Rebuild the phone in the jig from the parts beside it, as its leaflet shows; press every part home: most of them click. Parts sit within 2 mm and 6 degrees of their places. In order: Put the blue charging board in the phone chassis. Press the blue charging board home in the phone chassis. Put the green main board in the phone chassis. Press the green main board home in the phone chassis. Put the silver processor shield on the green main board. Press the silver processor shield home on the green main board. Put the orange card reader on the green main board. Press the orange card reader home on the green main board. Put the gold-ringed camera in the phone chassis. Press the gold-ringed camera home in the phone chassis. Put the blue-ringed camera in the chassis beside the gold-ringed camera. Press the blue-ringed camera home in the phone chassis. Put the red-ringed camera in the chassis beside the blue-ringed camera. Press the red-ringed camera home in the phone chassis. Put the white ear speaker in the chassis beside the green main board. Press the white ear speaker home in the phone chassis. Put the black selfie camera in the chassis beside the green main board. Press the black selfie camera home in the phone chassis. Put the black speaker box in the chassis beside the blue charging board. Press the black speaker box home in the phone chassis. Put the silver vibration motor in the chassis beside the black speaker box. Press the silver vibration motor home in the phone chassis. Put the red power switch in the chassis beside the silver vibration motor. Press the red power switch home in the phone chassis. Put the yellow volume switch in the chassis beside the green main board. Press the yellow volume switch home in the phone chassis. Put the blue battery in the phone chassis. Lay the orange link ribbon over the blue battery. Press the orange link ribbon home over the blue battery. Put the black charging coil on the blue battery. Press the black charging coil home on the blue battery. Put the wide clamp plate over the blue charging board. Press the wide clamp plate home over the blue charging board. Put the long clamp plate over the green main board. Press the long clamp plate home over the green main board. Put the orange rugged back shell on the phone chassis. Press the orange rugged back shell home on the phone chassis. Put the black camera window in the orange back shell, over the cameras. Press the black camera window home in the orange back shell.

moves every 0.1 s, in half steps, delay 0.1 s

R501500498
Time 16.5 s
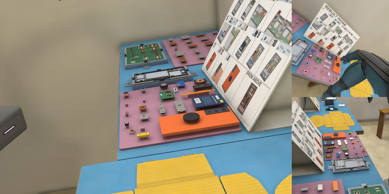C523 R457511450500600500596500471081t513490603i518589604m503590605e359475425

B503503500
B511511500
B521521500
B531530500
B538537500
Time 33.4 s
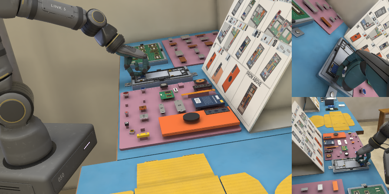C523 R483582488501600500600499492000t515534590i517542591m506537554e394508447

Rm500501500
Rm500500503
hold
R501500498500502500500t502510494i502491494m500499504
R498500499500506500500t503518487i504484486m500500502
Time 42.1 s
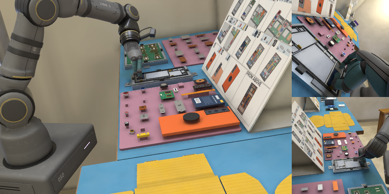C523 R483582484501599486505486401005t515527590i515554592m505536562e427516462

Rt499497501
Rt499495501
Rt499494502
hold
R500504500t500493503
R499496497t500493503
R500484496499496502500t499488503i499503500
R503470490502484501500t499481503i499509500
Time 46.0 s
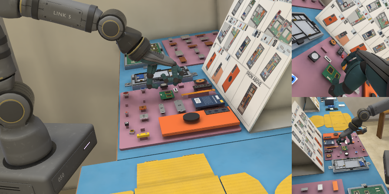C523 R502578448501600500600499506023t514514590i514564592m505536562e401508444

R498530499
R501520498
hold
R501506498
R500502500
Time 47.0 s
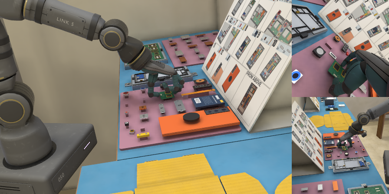C523 R502584448501600500600499506020t514516590i514561591m505536562e402508445

Rt500501500i500500501
Ri500498499m500500499
Ri500497499m500500498
Rt500503500i501496499m500500497
Rt500503499
Rm500500497
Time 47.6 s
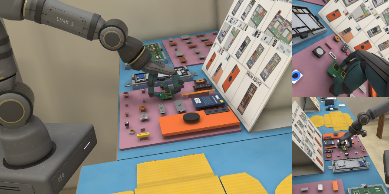C523 R502583448501600500600499506019t514516591i514560592m506536560e402508445

hold
hold
R501494498m500501498
R501488498
R501480498
R502474501
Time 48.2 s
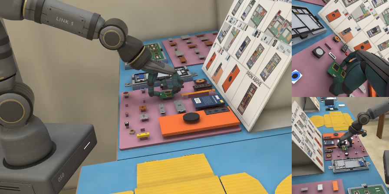C523 R502583448501600500600499506019t514517591i514560592m506537556e402508444

R504462514
R508456530
R516464560
R521480587
R525498605
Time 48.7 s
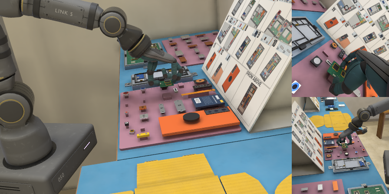C523 R503576452501600500600499506019t514517591i514560592m506537556e401508445

R525508612
R527512613
R526514610
R523520596
R517522575
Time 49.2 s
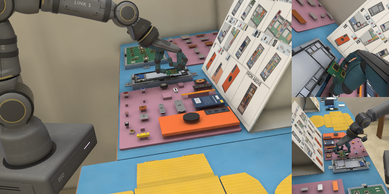C523 R509577475501600499600499506019t514517591i514560592m506537556e409509449

R511518545
hold
hold
hold
hold
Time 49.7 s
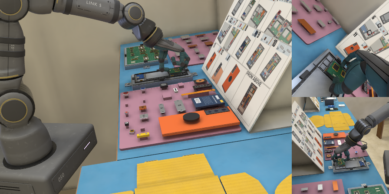C523 R511580485501600500600499506019t514517591i514560592m506537556e415510452

R500502496508500498500
R500506496515500495500
R502508497515500495500
R502508497
R501506498
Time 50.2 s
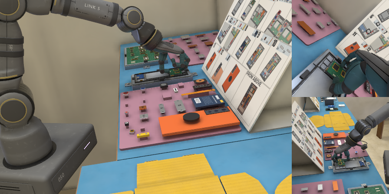C523 R511581485504600506600496506019t514517591i514560592m506537556e414510452

Rt500501500
Ri500499500
Rt500499500i500501500
R501500498t500498500i500502500
Rt500497500i500503500
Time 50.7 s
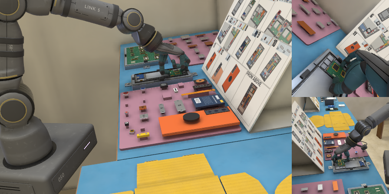C523 R511582485504600507600496506020t514517591i514561592m506537556e414510452

Rt499496500i499505500m500500502
Rm500499503
hold
Rm500500503
Rm500500503
Rm500500503
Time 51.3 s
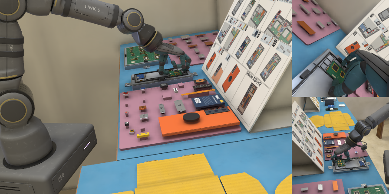C523 R511582485504600507600496506026t513512591i513566592m505537560e414510452

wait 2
R500496500498500499500i500500499
R504494500497500498500
R527494502492500498500t500501500
R548498500489502496500
R547502499
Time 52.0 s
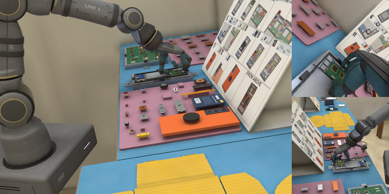C523 R512581485505600505600495506026t513512591i513566591m505536562e415510452

R529506498
R510510499
R501510498499500497500
hold
R499510497
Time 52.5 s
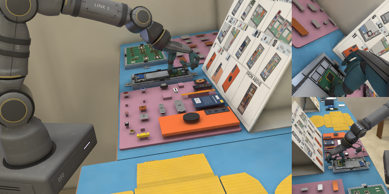C523 R518582485506600501600494506025t513513590i513566591m505536562e419512454

Rt500499500
hold
Rt500498501
Rt501498501
R501502498
R505494499
R502480492t500503500i500495500
R495464476500500500500t500504500
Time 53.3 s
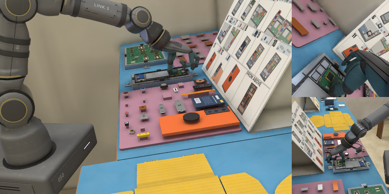C523 R518582485507600501600493506025t514513590i513566591m505536562e419512454

R480452451
R464452419501500503500i500495500
R453462398
R448476386t500502500i500496500
R447488384499498502500t500503500i500498500
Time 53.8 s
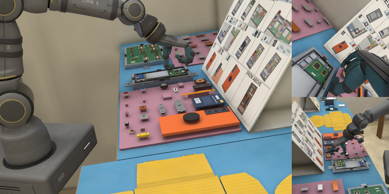C523 R513574474506600501600494506018t514517590i514559591m505536562e411509450

R447496384t501503500
R446498383498500503500t500501500i500498500e439500469
R446500383500500504500t501508498i502491497m500500498
R445504384t500501500i500499500m500500501
R446508383i499502501m500500501
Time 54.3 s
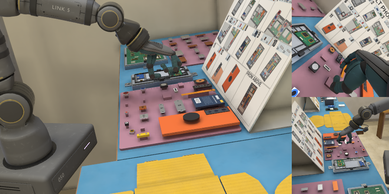C523 R502572450505600500600495506012t514521590i515555591m505536562e397508444

R447512384t500498501i499505502
R447514384499500502500
R453518394498500503500
R459522411500500504500
R472520437
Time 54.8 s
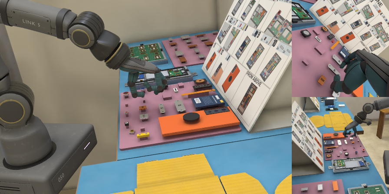C523 R490575427504600501600496507012t514522591i514557592m506536562e389510439

R485514466
R495506485
hold
hold
hold
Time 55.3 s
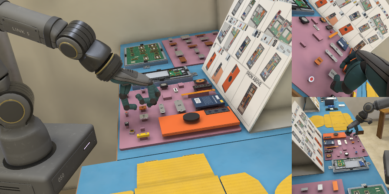C523 R486577419502600501600497506012t514522591i514557592m505536562e388510438

R501514498
R501528498
R503534499
R503528499
R501520498
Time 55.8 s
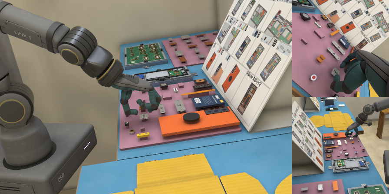C523 R487581419502600501600498506012t514522591i514557592m505536563e389510437

R500512500
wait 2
R501500498
Rt500503500i500497500
Rt500505500i500495500
hold
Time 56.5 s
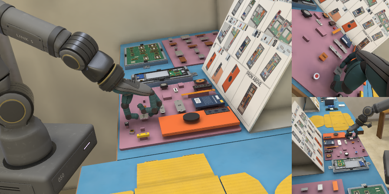C523 R487583419502600501600498506011t514522591i514556592m505536563e390510437

Ri501495500
Rt500500499i500498499
Rt501501498i501496498m500500497
Rt500502498
Rt501504498i501496498
Rt500504499m500500497
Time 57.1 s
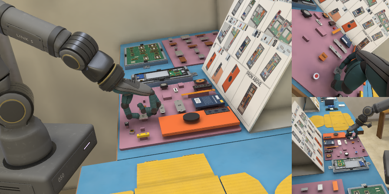C523 R487583419502600501600498506008t515524590i515553592m506537560e390510437

hold
Rm500500497
hold
hold
R501494498m500501498
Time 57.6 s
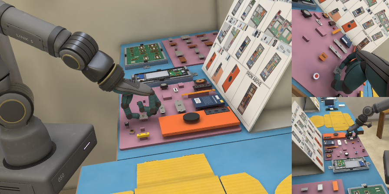C523 R487583419502600501600498506008t515524591i515552592m506537557e390510437

R501488498
R501480498
R502474501
R507464516
R512456535
